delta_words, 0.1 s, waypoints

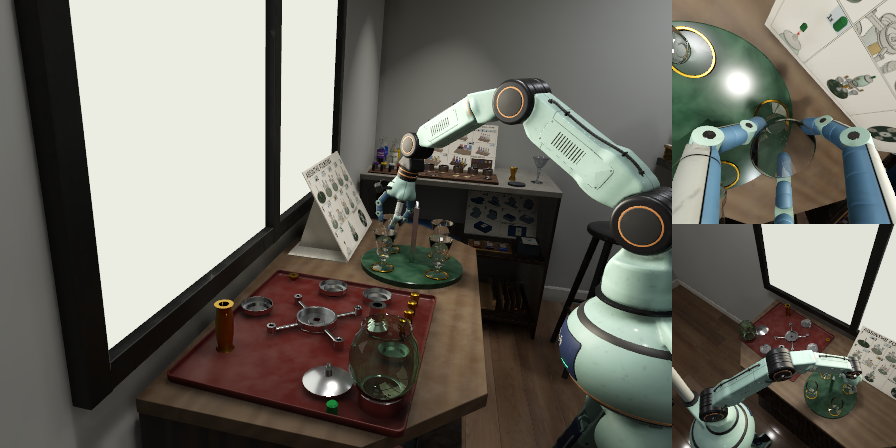R 191 450 1438, -22 97 13, 3 -12 99, 47, tips 0 -32 146, 26 15 146, -29 16 146. Base. Camera 562, 1 31 95, 100 -4 0

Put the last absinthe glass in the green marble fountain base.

R down 1 open 7t500496500i504502500m497502500 B500500500
